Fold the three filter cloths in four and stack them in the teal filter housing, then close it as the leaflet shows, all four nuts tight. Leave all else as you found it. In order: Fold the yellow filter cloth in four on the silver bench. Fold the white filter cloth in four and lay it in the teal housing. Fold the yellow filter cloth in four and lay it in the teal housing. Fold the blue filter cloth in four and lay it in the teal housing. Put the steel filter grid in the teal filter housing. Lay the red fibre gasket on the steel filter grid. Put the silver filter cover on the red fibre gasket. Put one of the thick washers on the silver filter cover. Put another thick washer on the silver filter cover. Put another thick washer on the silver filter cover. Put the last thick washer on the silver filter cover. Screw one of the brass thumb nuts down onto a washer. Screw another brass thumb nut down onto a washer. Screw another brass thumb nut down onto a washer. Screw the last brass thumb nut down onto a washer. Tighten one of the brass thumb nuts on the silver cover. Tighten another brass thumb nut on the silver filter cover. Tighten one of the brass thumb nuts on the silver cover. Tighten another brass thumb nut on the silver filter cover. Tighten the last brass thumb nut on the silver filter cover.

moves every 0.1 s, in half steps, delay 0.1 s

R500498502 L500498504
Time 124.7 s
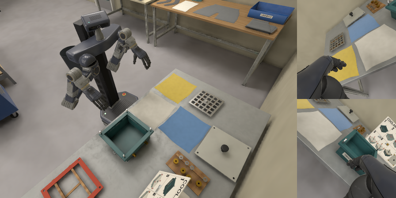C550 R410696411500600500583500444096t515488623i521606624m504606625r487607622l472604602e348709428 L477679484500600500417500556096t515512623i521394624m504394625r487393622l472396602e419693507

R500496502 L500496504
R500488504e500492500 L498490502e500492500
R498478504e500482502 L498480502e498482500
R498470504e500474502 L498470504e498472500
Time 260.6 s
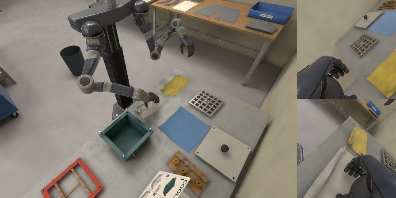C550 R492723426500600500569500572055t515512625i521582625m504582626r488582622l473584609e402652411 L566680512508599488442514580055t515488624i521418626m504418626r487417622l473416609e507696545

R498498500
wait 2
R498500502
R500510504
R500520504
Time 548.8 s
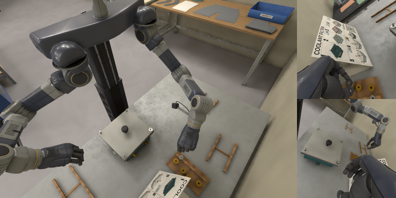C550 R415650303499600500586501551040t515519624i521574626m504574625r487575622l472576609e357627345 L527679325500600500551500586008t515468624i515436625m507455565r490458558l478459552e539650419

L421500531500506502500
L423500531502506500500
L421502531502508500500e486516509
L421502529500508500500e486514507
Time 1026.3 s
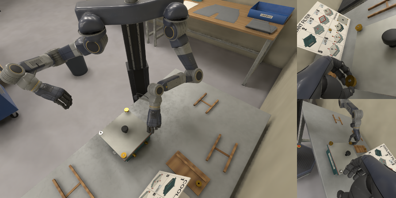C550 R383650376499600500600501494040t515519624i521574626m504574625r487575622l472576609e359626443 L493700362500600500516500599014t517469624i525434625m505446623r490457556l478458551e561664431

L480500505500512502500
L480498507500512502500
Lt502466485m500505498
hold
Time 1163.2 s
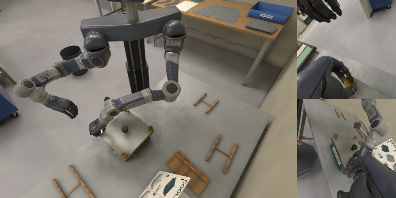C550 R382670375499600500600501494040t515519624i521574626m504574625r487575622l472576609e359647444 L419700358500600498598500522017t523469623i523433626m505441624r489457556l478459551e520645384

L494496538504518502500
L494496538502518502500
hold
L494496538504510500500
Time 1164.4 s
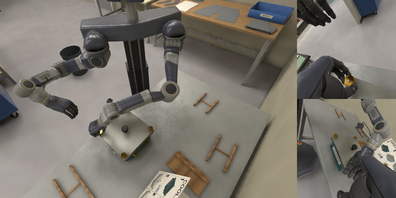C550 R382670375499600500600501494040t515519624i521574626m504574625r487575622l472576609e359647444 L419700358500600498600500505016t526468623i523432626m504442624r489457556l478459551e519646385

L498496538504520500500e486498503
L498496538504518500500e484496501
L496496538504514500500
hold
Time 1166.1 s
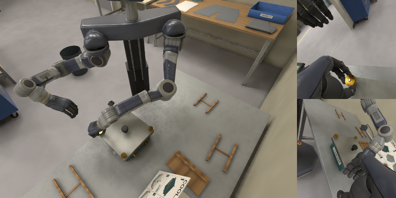C550 R382670375499600500600501494040t515519624i521574626m504574625r487575622l472576609e359647444 L419700357499600500600501492018t521469624i525431626m505442623r489457556l478459551e515645386

hold
hold
hold
L502498502
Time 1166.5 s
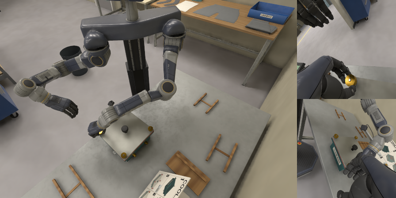C550 R382670376499600500600501494040t515519624i521574626m504574625r487575622l472576609e359647444 L419700357499600500600501492018t521469624i524431626m505441623r489457556l478459551e515645386

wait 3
Lt500493498
Lt500497499i499504499
Lt500501500i500499500
Lt500502500i500498500m500498500
Lt500503500i500497500m500497500
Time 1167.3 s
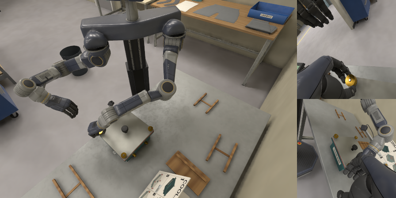C550 R382670376499600500600501494040t515519624i521574626m504574625r487575622l472576609e359647443 L419700357500600500600500492021t521471624i524430626m505441623r489457556l478459551e515645386

Lt500504500i500497500m500495500
Lt498509500i500493499m500488501r500502502l500501502
Lt496513500i500491499m500483501r500501504l500501503
Lm501486501r501503505l501502506
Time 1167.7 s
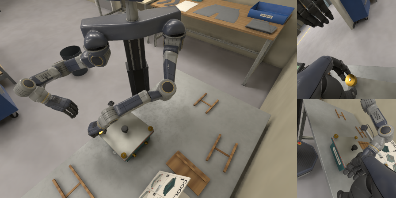C550 R382670376499600500600501494040t515519624i521574626m504574625r487575622l472576609e359647443 L419700357500600500600500492035t520477624i524424626m505431624r490458557l478459552e515645386

Lt497507501i500497500m501492501r500501506l501500504
Lt498503501l501500502
Lt498501500r500499503l500500502
Lr500500502
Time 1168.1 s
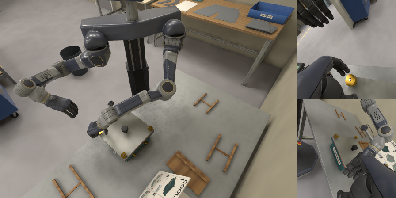C550 R382670376499600500600501494040t515519624i521574626m504574625r487575622l472576609e359647443 L419700357500600500600500492052t516487625i524419626m506420625r490460564l478460557e515645386

Lt499500500r500500502l500500502
Lr500500502
L502496506l501500501
L502490508500502500500
L502484506
L500476504l500501501
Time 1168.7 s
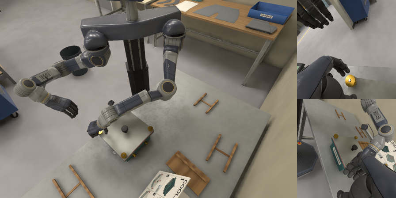C550 R382670376499600500600501494040t515519624i521574626m504574625r487575622l472576609e359647443 L419699358500600500600500492052t515487625i524420626m506420625r490460566l479460559e515645385

L500472504
L502472504
L502480502
L502490502
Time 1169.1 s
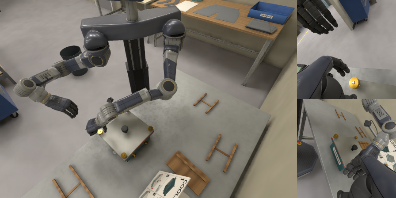C550 R382670376499600500600501494040t515519624i521574626m504574625r487575622l472576609e359647443 L419693358500600500600500491052t515487625i524420626m506420625r490460566l479461560e515643385

hold
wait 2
Lt500503501i499496501m499506498
Lt500511501i496487501m499519487
Lt500519499i494480499m499531470
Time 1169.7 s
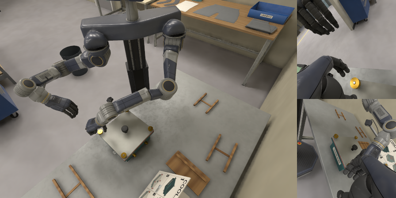C550 R382670376499600500600501494040t515519624i521574626m504574625r487575622l472576609e359647443 L419693358500600500600500491054t515489625i523417626m506424624r490460566l479461560e515643384

Lt500521498i494481497m500528458
Li495488497m501516465
Lm501505481
Lm501501493
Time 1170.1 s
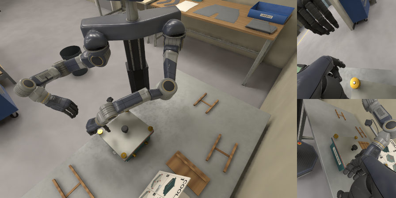C550 R382670376499600500600501494040t515519624i521574626m504574625r487575622l472576609e359647443 L419693358500600500600500491071t515511623i516395624m506456579r490460566l479461560e515643384

Lt500501500
hold
L502498504500498500500t500488501i500513502m500500499
L502498504500490500500i500518502
L502498504500482500500t500486501i499515501
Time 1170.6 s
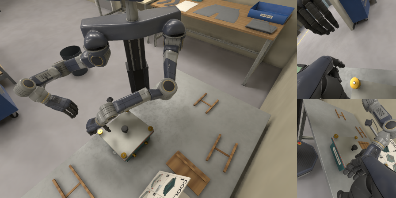C550 R382670376499600500600501494040t515519624i521574626m504574625r487575622l472576609e359647443 L419693358500600500600500492068t515510623i515398624m506457575r490460566l479461560e516643384

L502498504500476500500t500493499i499511500
L502498504498470500500t500495499i500511500e514494495
L502498504498466500500t500490500i500511500
L502498504500464500500t500489500i500505500
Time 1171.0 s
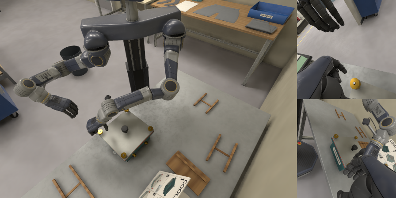C550 R382670376499600500600501494040t515519624i521574626m504574625r487575622l472576609e359647443 L419693358500600500600500510044t515496624i515417626m506457574r490460566l479461560e519642384

L502498504500464500500t500490500i500504500e506488496
L502500504500466500500t500502500i500503500
L502500504500468500500t500498500i501508499m500500499r500500499l500499499
L502500506500470500500t500497500i500501500m499500500r500501500l501500500
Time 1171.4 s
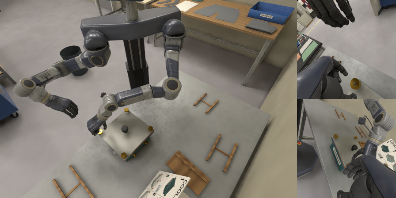C550 R382670376499600500600501494040t515519624i521574626m504574625r487575622l472576609e359647443 L419692358500600499595500533030t515485625i515424626m506457574r490460566l479461560e521640383

L502498504500472500500r500501500
L502498504500474500500t500499500i500499500m500500501r500500501e492490498
L502500504500476500500t500498500i500499500r500499500
L502500504500478500500
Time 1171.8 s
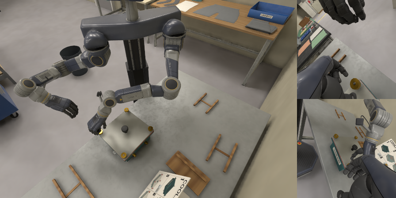C550 R382670376499600500600501494040t515519624i521574626m504574625r487575622l472576609e359647443 L419693359500600500584500555027t515483625i515426626m506457574r490460566l479461560e520639383

L502500504500478500500
L502500504500480500500
L502500504500482500500
L502500504500484500500
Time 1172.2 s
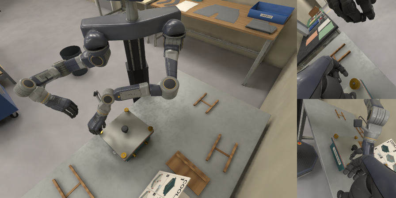C550 R382670376499600500600501494040t515519624i521574626m504574625r487575622l472576609e359647443 L419693359500600500574500568026t515482625i515425625m506457574r490460566l479461560e518639383

L500500504500488500500
L500500504500490500500
L502500502498490498500
L502502502498492498500
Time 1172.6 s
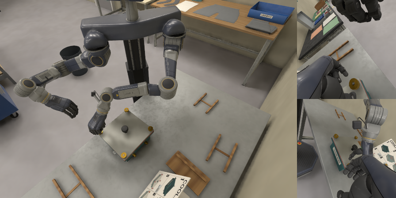C550 R382670376499600500600501494040t515519624i521574626m504574625r487575622l472576609e359647443 L419693359500600500566500575026t515482625i515425625m506457574r490460566l479461560e516639383

L502502504500496500500
L502502504500498500500
L502502502500498500500
L502506502
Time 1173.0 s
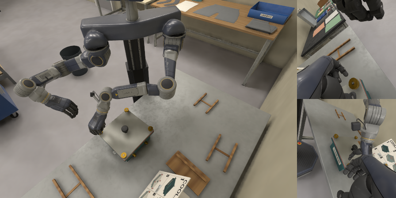C550 R382670376499600500600501494040t515519624i521574626m504574625r487575622l472576609e359647443 L419694359500600500563500577026t515482625i515425625m506457574r490460566l479461560e515639383

L502510504
L502514504
L502514502e498500500
L502512502
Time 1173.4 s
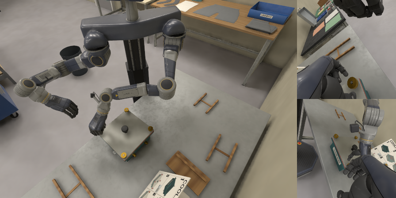C550 R382670376499600500600501494040t515519624i521574626m504574625r487575622l472576609e359647443 L419696359501600500563500578026t515482625i515425625m506457574r490460566l479461560e515641384

L502508502
L502508504
L502506502
L502504502
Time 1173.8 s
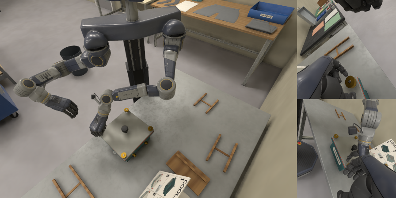C550 R382670375499600500600501494040t515519624i521574626m504574625r487575622l472576609e359647443 L420699359501600500563500578026t515482625i515425625m506457574r490460566l479461560e515641384

hold
hold
hold
Lt500494500i500505500
hold
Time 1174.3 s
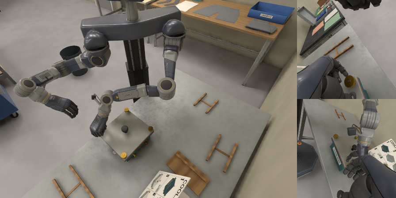C550 R382670376499600500600501494040t515519624i521574626m504574625r487575622l472576609e359647443 L420699359501600500563500578026t515482625i515425625m506457574r490460566l479461560e515641384

Lt500494500i500505500
Lt500495500i500505500
Lt500495500i500506500
Lt500495500i500501500
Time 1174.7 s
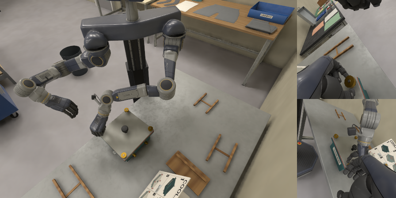C550 R382670376499600500600501494040t515519624i521574626m504574625r487575622l472576609e359647443 L420699359501600500563500578017t515475625i515430626m506457574r490460566l479461560e515641384

Lt500494499
Lt500495499
Lt500492498i501512498m500500499r500500499l500500499
Lt501487496i502519495m500500497r500500497l500500497
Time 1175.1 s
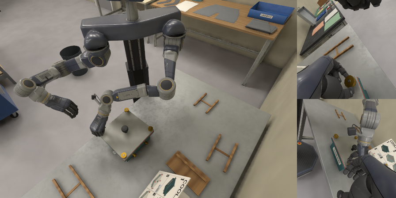C550 R382670376499600500600501494040t515519624i521574626m504574625r487575622l472576609e359647443 L420699359501600500563500578012t515470624i515430626m506457574r490460566l479461560e515641384

Lt501486496i502519495
L500498504t502485496i503518495m500500497r500500497l501500497
Lt502485495m500500497r500500497l501499497
Lt502484495i503518495m500500497r500500497
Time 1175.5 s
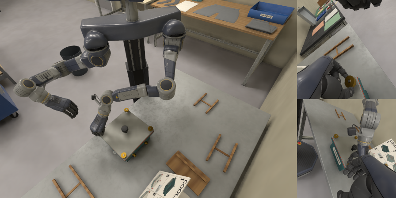C550 R382670375499600500600501494040t515519624i521574626m504574625r487575622l472576609e359647443 L420699359501600500563500578010t515470624i515434626m506457571r490460563l479461556e515641384

Lt502480493i503521493m500500497r500500497l500500498
Lt502477492i504525491m500500497r500500497l500500498
Lt503474490i505528489m500500497l500500498
Lt503472488i505530487m500500497r500499498l500499498
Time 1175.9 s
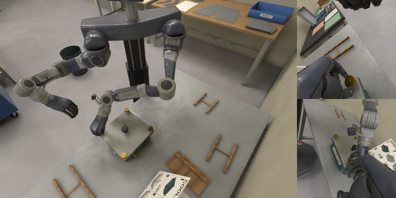C550 R382670375499600500600501494040t515519624i521574626m504574625r487575622l472576609e359647443 L420699359501600500562500578009t515469624i516434626m506457567r490460559l479460553e515641384

Lt503469487i503534485m500500497
Lt502468486m500499498r500499498l500499499
Lt504469486r499499499l500499499
Lm500499499r499499499
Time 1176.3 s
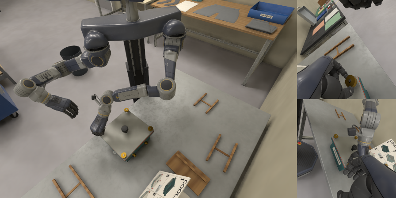C550 R383670375499600500600501494040t515519624i521574626m504574625r487575622l472576609e359647443 L420700358501600500562500578008t515468624i516435625m507456564r491459557l479460552e515641384

hold
L496496508500504502500
L496496508500506502500r500498499l500499500
L494496508500510500500
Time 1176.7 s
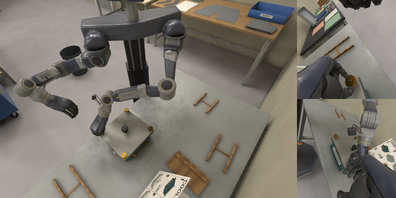C550 R383670375499600500600501494040t515519624i521574626m504574625r487575622l472576609e359647443 L420700359501600500563500578008t515468624i516435625m507455563r490458556l478459551e515641384

L494496508500512500500
L492496510500510502500
L492498510500510502500
L492496512500512502500
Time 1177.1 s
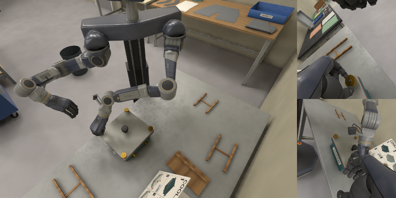C550 R383670375499600500600501494040t515519624i521574626m504574625r487575622l472576609e359647443 L420700358501600499568500574008t515468624i515435625m507455563r490457556l478458551e516641384

L490496512502512502500
L490498512502510502500
hold
L491496514
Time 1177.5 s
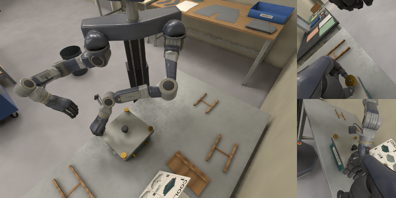C550 R383670375499600500600501494040t515519624i521574626m504574625r487575622l472576609e359647443 L420700358501600500572500570009t516469624i515435625m507455563r490457556l478458551e517642384

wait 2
L491496514500508502500
L489496514500514502500
L489496516502516502500
L489496516502514502500
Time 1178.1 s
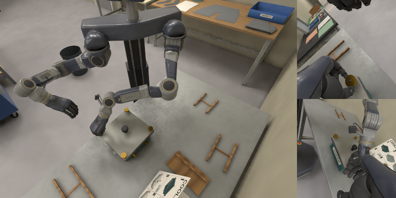C550 R383670375499600500600501494040t515519624i521574626m504574625r487575622l472576609e359647444 L420700358501600499574500567009t517469624i515435625m507455563r490457556l478458551e517642384

L487498519500514502500
L487496519500516502500
L487496521502516502500t500469486
L487496521502516504500
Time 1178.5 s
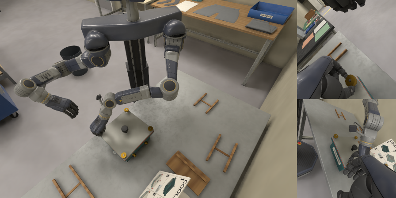C550 R383670375499600500600501494040t515519624i521574626m504574625r487575622l472576609e359647444 L420700358502600499579500561009t519469624i515435625m507455563r490457556l478458551e518642383

L487496523502516504500e502498500
L485496523502514502500e496496500
L485496523502512502500t500468486e494498500
hold
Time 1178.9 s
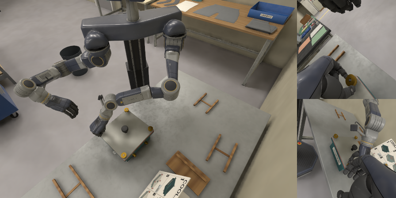C550 R383670375499600500600501494040t515519624i521574626m504574625r487575622l472576609e359647444 L420699358501600499583500555009t520469624i515435625m507455563r490457556l478458551e519641383

hold
Lt500464482i508537481
Lt501459478i509541477
hold
Lt501459478i509541477
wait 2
L483496525502510502500
L483496527502512502500
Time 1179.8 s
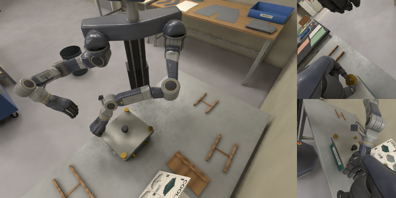C550 R383670375499600500600501494040t515519624i521574626m504574625r487575622l472576609e359647444 L420700358502600499585499553008t521468624i515435625m507455563r490457556l478458551e519641383

L483496527502514504500
L483496529502516504500
L483496531502516504500
L481496531502516504500
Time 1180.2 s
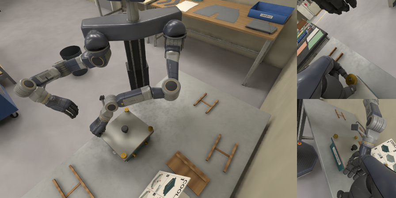C550 R383670375499600500600501494040t515519624i521574626m504574625r487575622l472576609e359647444 L420700358501600498588499548008t522468624i515435625m507455563r490457556l478458551e520641383

L481496533504516502500
L481496533504514502500
L481496535502512504500
hold
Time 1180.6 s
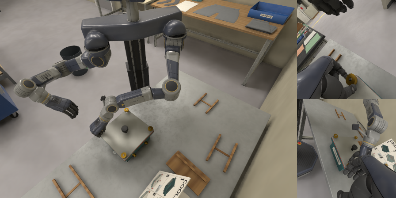C550 R383670375499600500600501494040t515519624i521574626m504574625r487575622l472576609e359647444 L420700357502600498590499543008t523468624i515435625m507455563r490457556l478458551e520642383

hold
L481496537504512502500
L479496537504516502500
L480496539504518502500
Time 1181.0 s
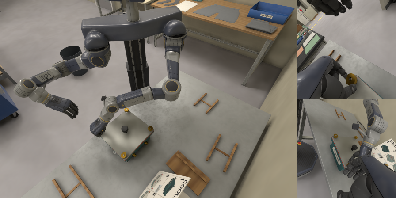C550 R383670375499600500600501494040t515519624i521574626m504574625r487575622l472576609e359647444 L420700357502600498591499540008t523468624i515435625m507455563r490457556l478458551e520642383

L480496543504518504500
L480496545504518504500
L480496547504518504500
L480496551504520502500
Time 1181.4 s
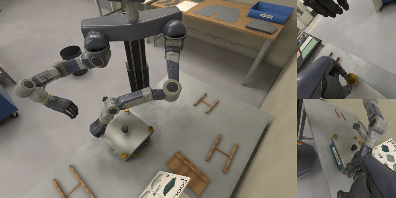C550 R383670375499600500600501494040t515519624i521574626m504574625r487575622l472576609e359647444 L420700357501600498594500534001t513462622i515436625m507455563r490457556l478458551e520642383

L480496553504518502500t507465480i509542477
L480496553506514502500
Lt510478487i509540476
Lt509487493
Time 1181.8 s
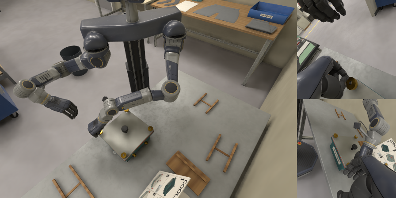C550 R382670375500600500600500494040t515519624i521574626m504574625r487575622l472576609e359647444 L416699360500600499597500526000t511442613i516441624m507455562r490457556l478458551e519643383

Lt509485492i506532480
Lt506520510i496477511m500501503r500501502l501501502
Lt506515510i496478514m500502512r500503510l501503509
L500502496500500500500t505516509i496483510r500503510 B500500500
